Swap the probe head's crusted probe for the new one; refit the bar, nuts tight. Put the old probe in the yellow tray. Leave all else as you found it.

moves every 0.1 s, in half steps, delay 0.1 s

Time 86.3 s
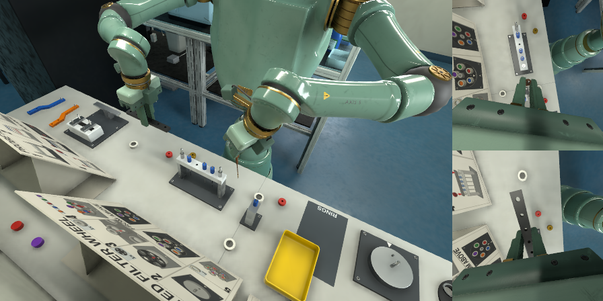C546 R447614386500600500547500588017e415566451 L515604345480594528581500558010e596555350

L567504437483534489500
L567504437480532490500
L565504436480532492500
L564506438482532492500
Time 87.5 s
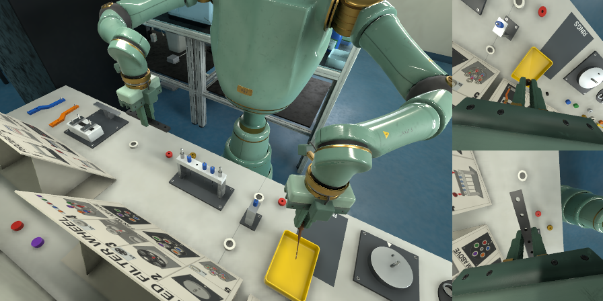C546 R447614386500600500547500588017e415566451 L549621309499600491599500487010e610565355

L515554480483524504500
L510538487490518504500
L506524492492510503500
L504514495495506502500
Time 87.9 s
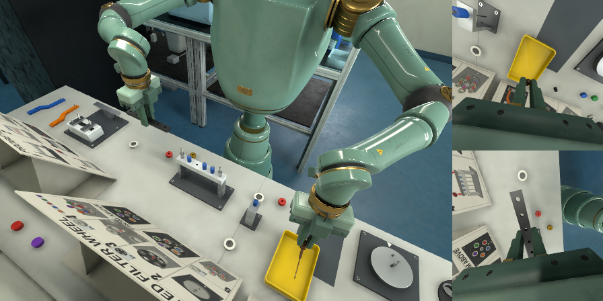C546 R447614386500600500547500588017e415566451 L553632305494598482595500470010e613569358

hold
hold
hold
L501516498500502500509
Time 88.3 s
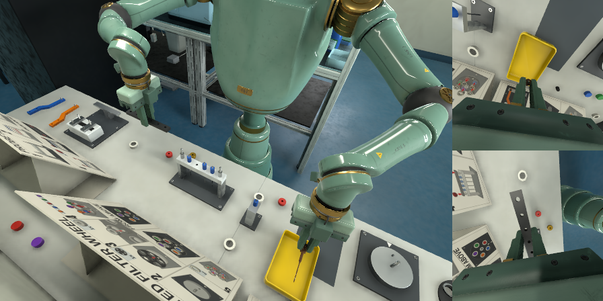C546 R447614386500600500547500588017e415566451 L553633305493598480595500468010e614570359

L502534496500504500500
L501546498500502500509
L500548500500502500509
L499540502
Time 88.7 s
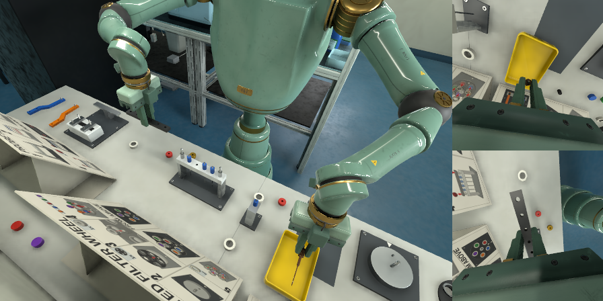C546 R447614386500600500547500588017e415566451 L553641304493598481594500467012e612574359

L501530503498500499509
L503526510
L505528515
L506532518
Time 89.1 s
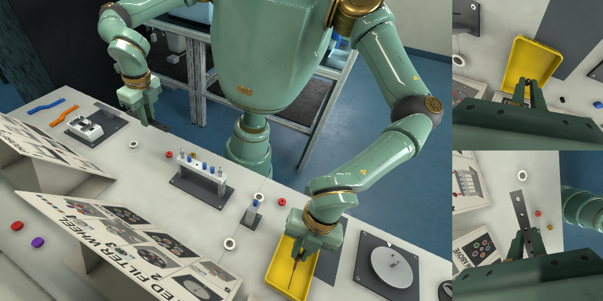C546 R447614386500600500547500588017e415566451 L554648305494598480594499466012e611576361

L506534518500500500509e505506504
L505534515
L503530510
L501526507
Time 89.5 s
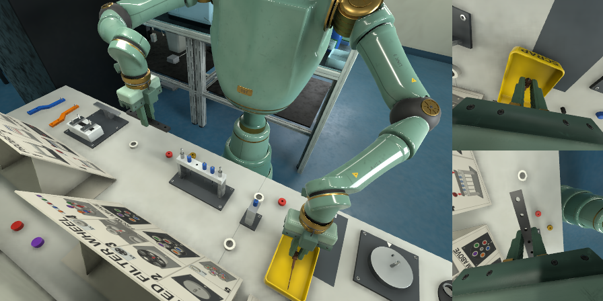C546 R447614386500600500547500588017e415566451 L555656308494598480594499466012e612578362

L502516505500500500514
L503508503500500500511
hold
hold
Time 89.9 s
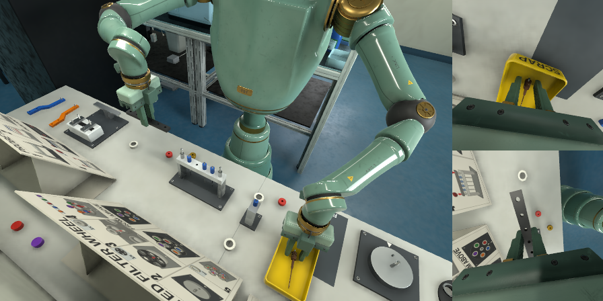C546 R447614386500600500547500588017e415566451 L555659309494598480594499466023e611579362

hold
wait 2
L500480500
L500458500
L498434504502494501500
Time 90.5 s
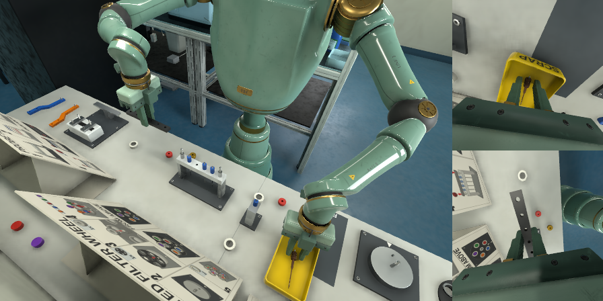C546 R447614386500600500547500588017e415566451 L555655309494598480594499466023e613578362

L492420508502486501500
L488432514504476500500
L483456519507468499500
L481468520507464499500
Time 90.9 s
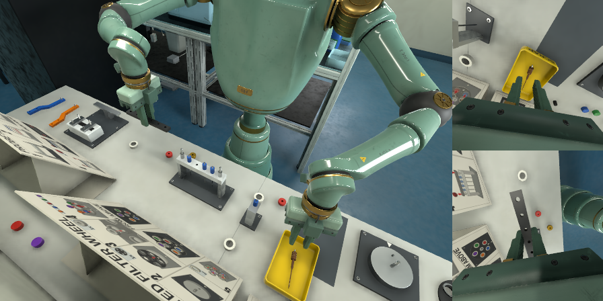C546 R447614386500600500547500588017e415566451 L553641312497598482599500483023e614572360

L481470520507462499500
L481468520506462500500
L479466519506462500500
L480468522506464500500
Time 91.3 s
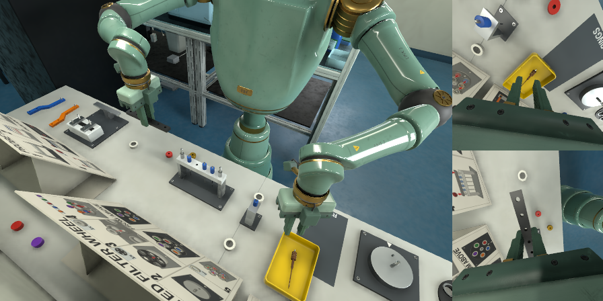C546 R447614386500600500547500588017e415566451 L548634316502599486599500512023e610570357

L480468522506464500500
L478472521508464501500
L478476521507464503505
L477480523506462502500
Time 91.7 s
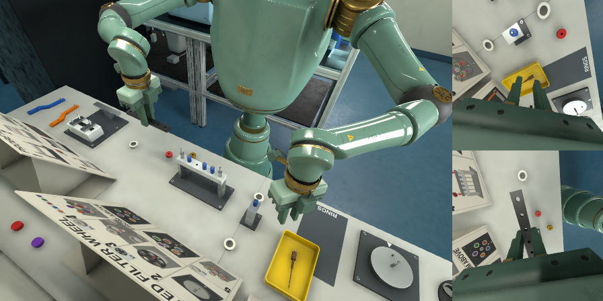C546 R447614386500600500547500588017e415566451 L544628321503600492592500539028e607567355

L475486524506462502500
L472492525505462504500
L472498527505464504503
L469502528505464504500
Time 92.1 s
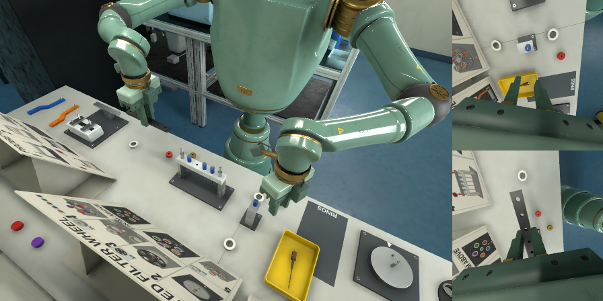C546 R447614386500600500547500588017e415566451 L538626326503600496577500564031e603566354

L466504529505462504503
L469506528503464503500
L470508526503466503500
L476506521503472503500
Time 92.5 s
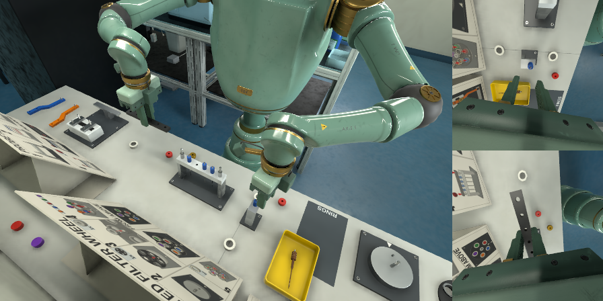C546 R447614386500600500547500588017e415566451 L530628332501600499556500583034e599567353

L485504515501482503500
L491502511502490501500
L495500507502494501504
L497498503
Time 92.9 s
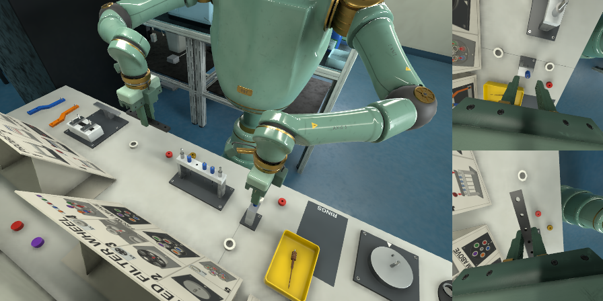C546 R447614386500600500547500588017e415566451 L528629335500600500548500588038e597567353

L499500502500498500497
hold
hold
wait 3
L500514500
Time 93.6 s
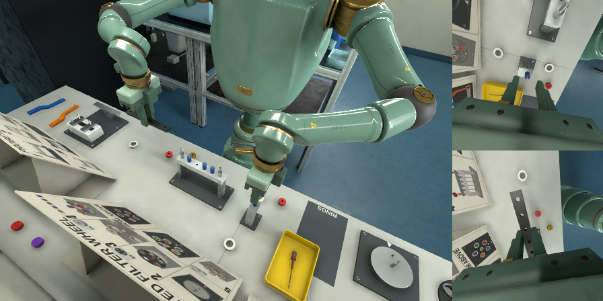C546 R447614386500600500547500588017e415566451 L528629335500600500547499588035e597567353

L500532500500500500494
L500538500
L500534500499500502497
L502526501
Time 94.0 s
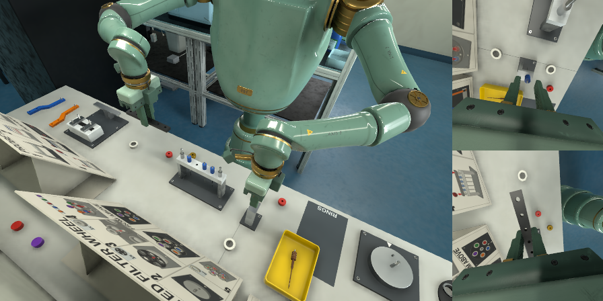C546 R447614386500600500547500588017e415566451 L528635335501600501547499588026e596571354

L501518503
hold
L500502500
hold
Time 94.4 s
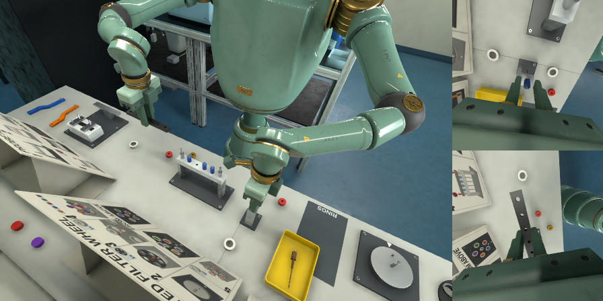C546 R447614386500600500547500588017e415566451 L528639335500600500547500588026e596572355

L500498500500500500474
hold
hold
hold
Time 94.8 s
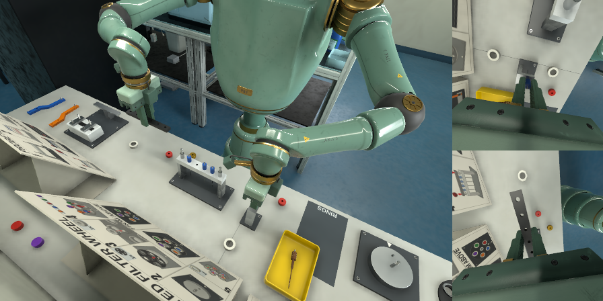C546 R447614386500600500547500588017e415566451 L528639335500600500547500588011e596572355

L501492503
L501480503
L502468501
L502464501
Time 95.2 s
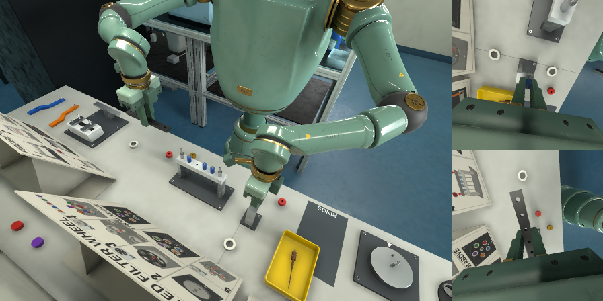C546 R447614386500600500547500588017e415566451 L528635335500600500547500588011e597570354

L500456500
L499444502
L502440501
L502450501
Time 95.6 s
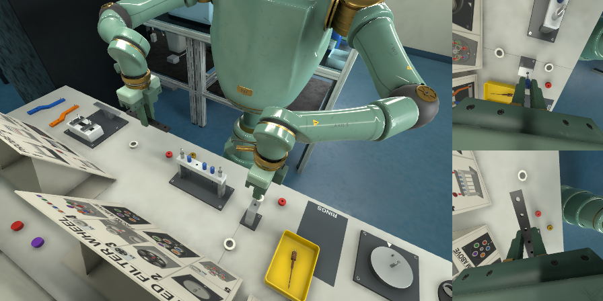C546 R447614386500600500547500588017e415566451 L528624335500600500547500588011e598564352

L502464501
L499476502
L499486502
hold
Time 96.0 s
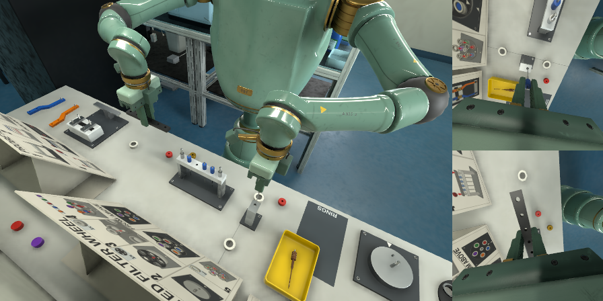C546 R447614386500600500547500588017e415566451 L528618335500600500547500588011e598561352

hold
hold
L497484503
L491466507
L484444513
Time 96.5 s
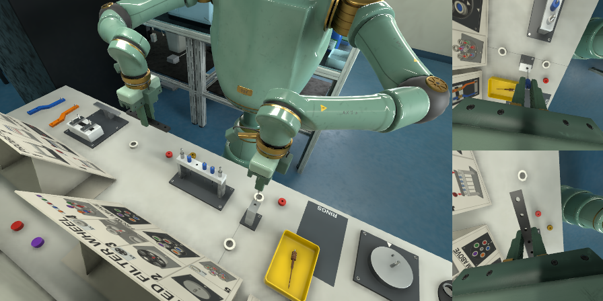C546 R447614386500600500547500588017e415566451 L527616335500600500547500588011e597559351

L473430519
L455440531
L437462543501502498500
L425480551
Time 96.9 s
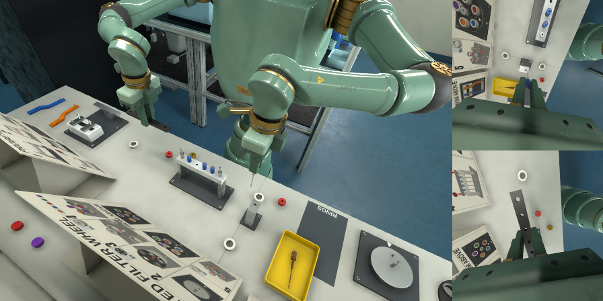C546 R447614386500600500547500588017e415566451 L519603341500600500547500588011e589551349

L420494553500500500500
L420498553
L421498554
L420498553
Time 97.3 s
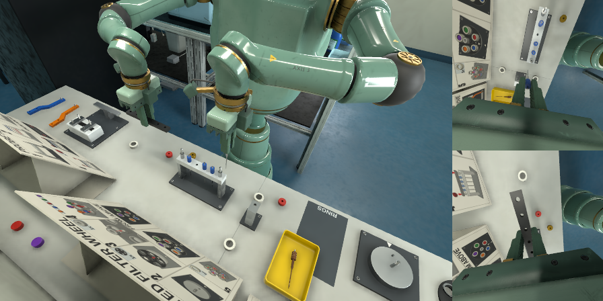C546 R447614386500600500547500588017e415566451 L502601352501600500547499588011e571549351

L423504551
L443520539
L463534526
L484538513
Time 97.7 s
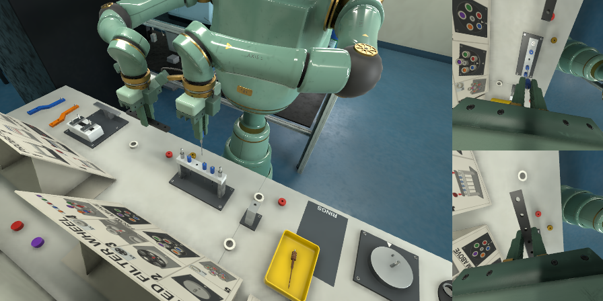C546 R447614386500600500547500588017e415566451 L487604362501600500547499588011e558551355

L497536503
L500528500
L500516500
L502506501
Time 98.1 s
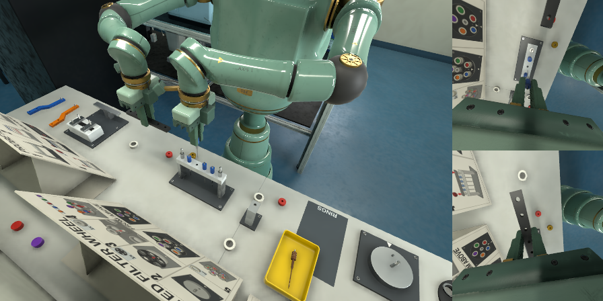C546 R447614386500600500547500588017e415566451 L486611363500600500547500588011e557555355

hold
hold
hold
hold
L497506501
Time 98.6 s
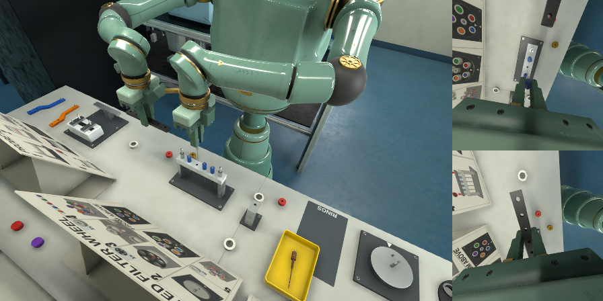C546 R447614386500600500547500588017e415566451 L486612363500600500547500588011e557556355

L497514503e496518505
L497516503
L499514502
L500512500
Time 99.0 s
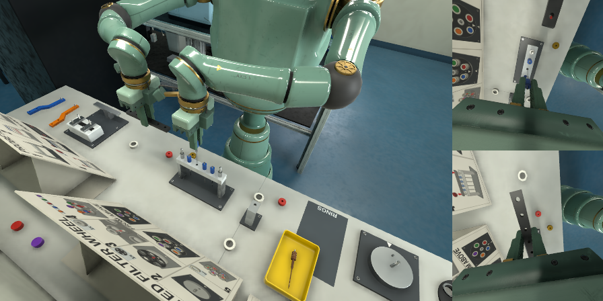C546 R447614386500600500547500588017e415566451 L485615363500600500547500588011e557559356

L502510501
L501506503
hold
hold
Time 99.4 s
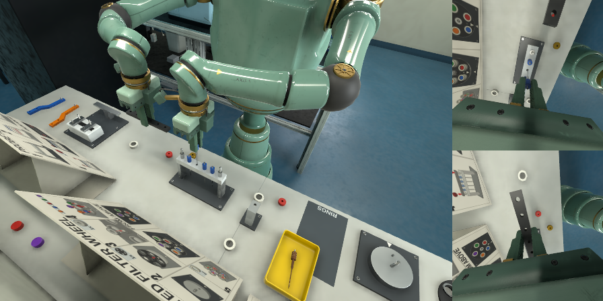C546 R447614386500600500547500588017e415566451 L485617363500600500547500588011e557560356

hold
L500512500
L500526500
L500534500
L500536500
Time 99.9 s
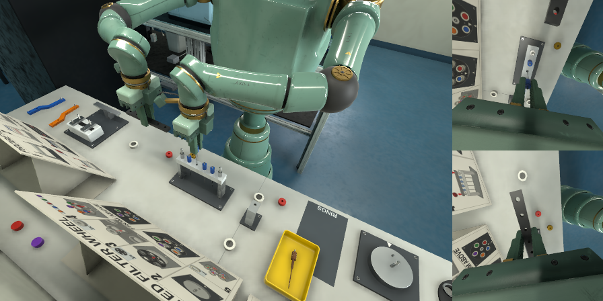C546 R447614386500600500547500588017e415566451 L485621363500600500547500588011e557563357

L502534501
L502528501
L502524501
L499522502
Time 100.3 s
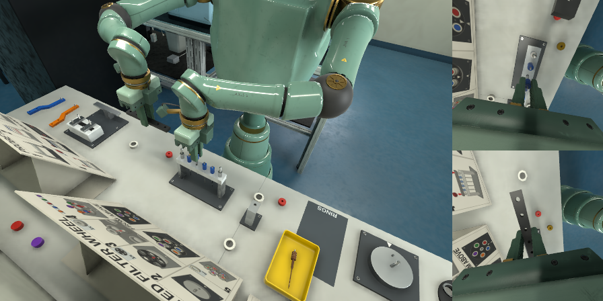C546 R447614386500600500547500588017e415566451 L485628363500600500547500588011e557567359

L499522502
L500520500
L502516501
L502512501
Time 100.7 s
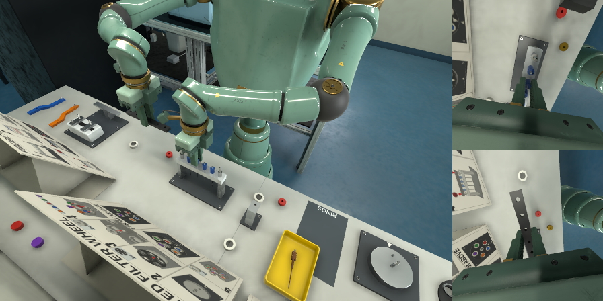C546 R447614386500600500547500588017e415566451 L485633363500600500547500588011e557570360

L502506501
hold
hold
L500502500500500500515
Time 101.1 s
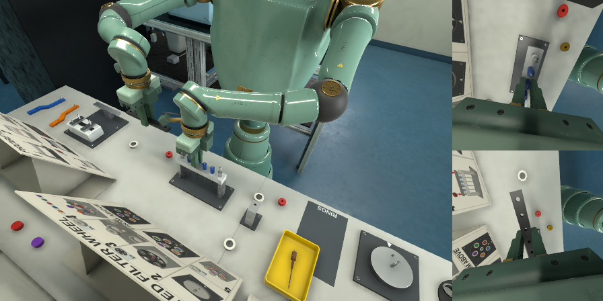C546 R447614386500600500547500588017e415566451 L485634363500600500547500588011e557570360

hold
hold
hold
L502490501
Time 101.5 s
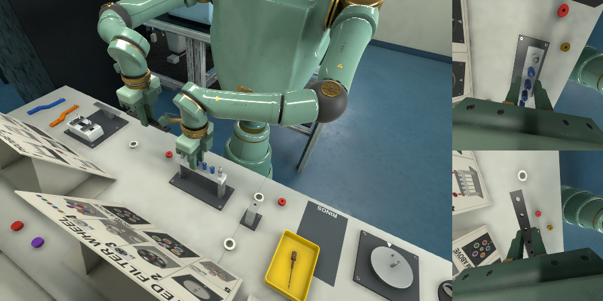C546 R447614386500600500547500588017e415566451 L485634363500600500547500588026e557570360

L502472501
L504446500500498500500
L509422499500496500500
L527430498500488500503
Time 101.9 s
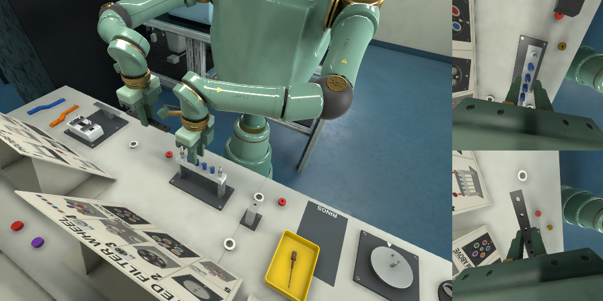C546 R447614386500600500547500588017e415566451 L486623363500600500546500589026e558564357

L552464493501474498500
L570492488503466499505
L573502485502464501500
L573504487500462500503
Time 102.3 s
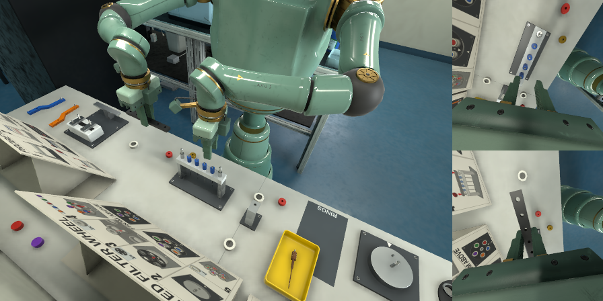C546 R447614386500600500547500588017e415566451 L499619360499600500525500597031e571559352

L574506489501462498500
L574506489503462499503
L574504487501462498500
R508500497 L575504485500462500500
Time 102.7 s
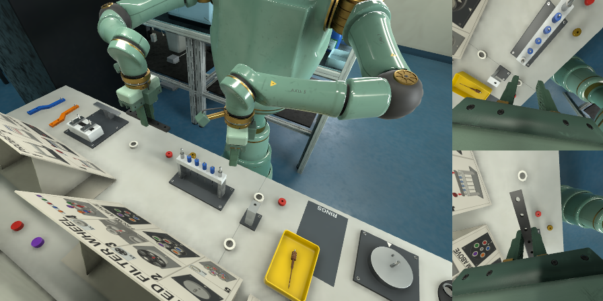C546 R447614386500600500547500588017e415566451 L515620357500600500496500600037e587558350

R520500489 L574506487500464500500
R540502477 L574506487503464499505
R562504465 L574504487503462499500
R577504456 L573506487500462500500
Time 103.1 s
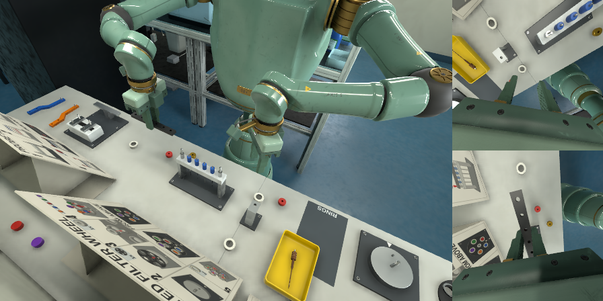C546 R455615381500600500547500588017e419567443 L531621354500600500468500595042e603556352

R582504454e556510438 L568510487500464500500
R583506452 L560516490501464498504e554508520
R583508452 L549526492501464498500e544512518
R580506453 L537538494500464500500
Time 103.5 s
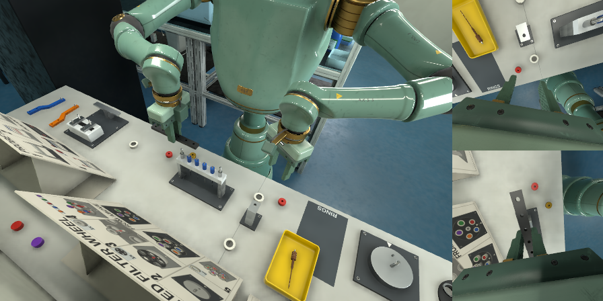C546 R473616370500600501547500588017e432568429 L545625352500600500443500582046e615557356

R577508456 L528548494500464500500
R562512465 L519554495500464500500
R541520480 L516558498500464500500
R521522491 L513558499500464500500
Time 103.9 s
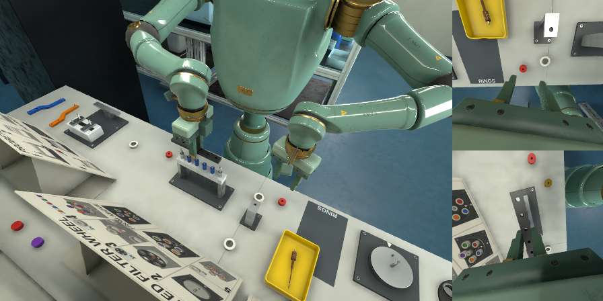C546 R487619362500600500547500588017e445569421 L550637350500600500422500563046e618562358

R508518497 L513556499499464502500
R505510498 L511548500499470502500
L509536499500478500500
L507524499500486500500
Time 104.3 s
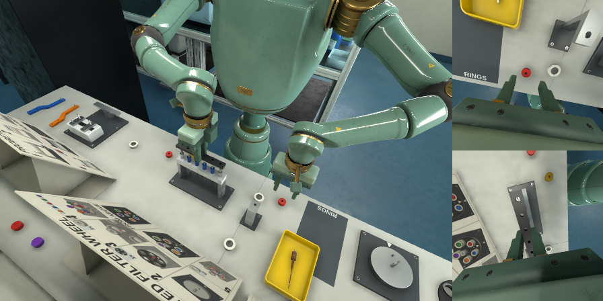C546 R488622361500600500547500588017e446571421 L552648350500600500410500543046e619566359

L504514502499492502500
L500506500499496502500
L500502500500498500500
hold
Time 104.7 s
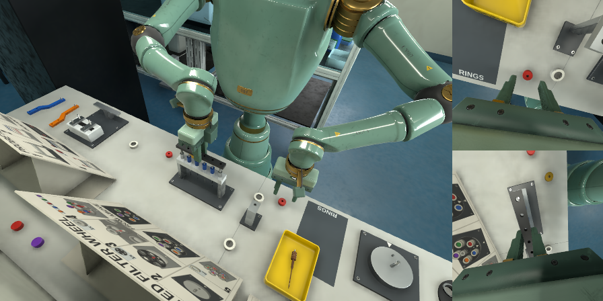C546 R488622361500600500547500588017e446571421 L553650350500600500408500539046e619567360

hold
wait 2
R499502502 L500514500
R499508502 L500528500500500500493
R500510500 L499534502
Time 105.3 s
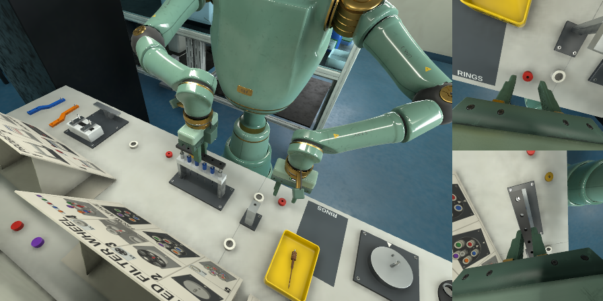C546 R488623361500600500547500588017e446571421 L553653350500600501408500539040e618569360

R500508500 L500534500500500500495
R499506502 L501526503
R499510502 L502516501
hold
